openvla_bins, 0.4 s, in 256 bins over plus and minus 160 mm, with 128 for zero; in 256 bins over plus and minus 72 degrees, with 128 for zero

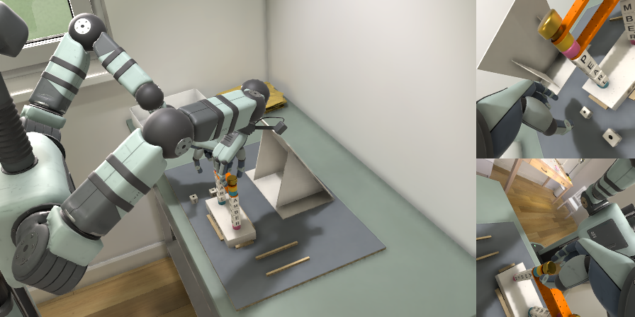R -14 46 1089, 7 81 58, -73 44 -52, 19, tips 13 17 105, 13 62 106, 6 36 63, -8 34 55. L -77 25 1296, 7 81 59, -96 21 -18, 31, tips 13 -10 104, 13 -69 105, 6 -36 62, -8 -34 55. Base. Camera 1629, -7 -81 -58

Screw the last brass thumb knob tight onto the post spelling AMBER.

128 129 129 128 128 128 26 128 134 128 128 122 128 128 128 128 128 128 128 128 128 128 128 128 128 98 128 128 128 128 128 128 128 128 128 128 128 128 128 128 128
